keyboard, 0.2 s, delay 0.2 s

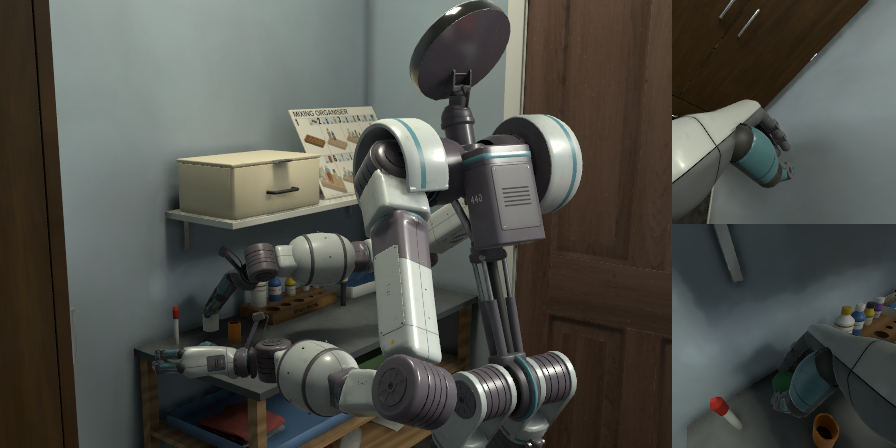R -350 633 2056, -61 79 1, -1 -2 100, 37, tips 21 28 153, 29 85 155, 6 86 155. L -380 620 1647, -77 18 62, 64 9 77, 22, tips 21 -37 154, 30 -80 155, 6 -79 155. Base. Camera 718, 0 19 98, 100 0 0

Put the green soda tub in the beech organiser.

R> d18 r6 w11 e3 x15
